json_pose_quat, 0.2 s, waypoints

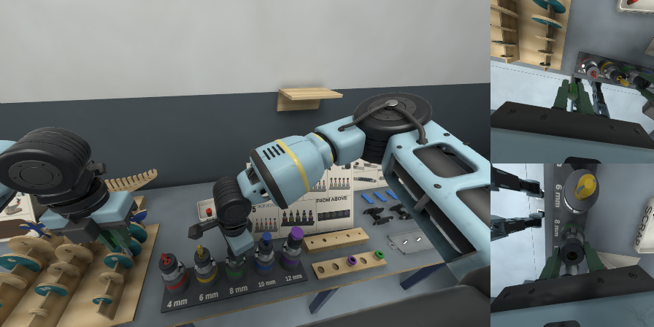R 332 -28 147, 1 0 -100, 94 35 1, 41. L 330 212 274, 1 1 -100, -2 -100 -1, 15. Base. Head -10 36. Camera 103 -16 606, 80 -15 -58, -18 -98 0
{"right": {"position": [0.332, -0.028, 0.147], "rotation": [0.002, 0.570, 0.822, 0.003], "gripper": 0.041}, "left": {"position": [0.330, 0.212, 0.274], "rotation": [0.007, -1.000, 0.008, -0.006], "gripper": 0.015}, "base": [0.000, 0.000, 0.000], "head": [-0.179, 0.620]}

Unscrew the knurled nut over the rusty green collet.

{"right": {"position": [0.332, -0.028, 0.148], "rotation": [0.001, 0.444, 0.896, 0.003], "gripper": 0.031}, "left": {"position": [0.330, 0.211, 0.274], "gripper": 0.000}}
